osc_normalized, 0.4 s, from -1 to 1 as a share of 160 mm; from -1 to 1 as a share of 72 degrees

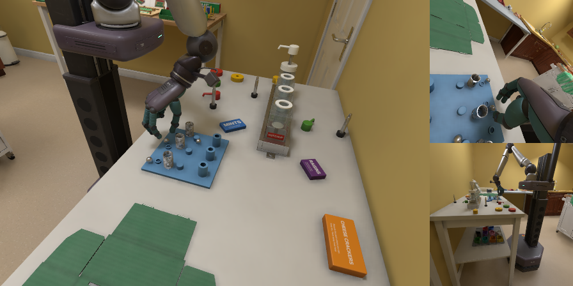R 332 -253 911, 0 0 -100, -68 -74 0, 25, tips 15 27 124, 23 67 125, 6 67 125, -10 40 66, -21 39 60. Base. Camera 582 -708 1289, -18 76 -63, 96 28 7

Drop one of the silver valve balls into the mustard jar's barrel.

[0.000, 0.000, -0.095, 0.000, 0.000, 0.000, 0.47, 0.000, 0.000, 0.000, 0.000, 0.000, 0.000, 0.000, 0.000, 0.000, 0.000, 0.000, 0.000, 0.000, 0.000, 0.000, 0.000, 0.000, 0.000]
